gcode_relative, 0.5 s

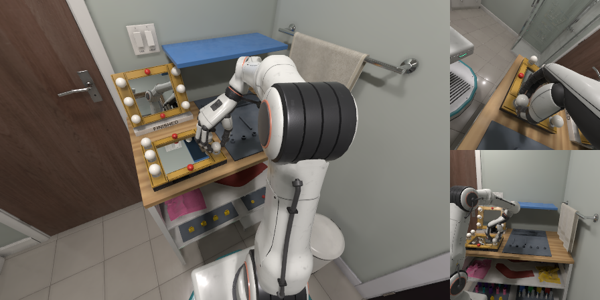R 524 -14 89, 1 0 -100, -8 100 0, 34, tips 22 39 176, 33 94 178, 9 94 177, -14 57 93, -31 56 84. Base. Head -20 45. Camera 18 129 584, 67 -24 -71, -34 -94 0

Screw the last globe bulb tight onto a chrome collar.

G91 G1 X-0.2 Y0.4 Z-0.6 A-0.4 B0.0 C-39.7 S14.8
M100 (thumb) 1.3 13.8 -3.4
M100 (index) -0.9 -7.7 -1.6
M100 (middle) 0.1 -6.9 -1.9
M100 (ring) -0.9 0.3 -6.5
M100 (little) 0.5 1.4 -5.4
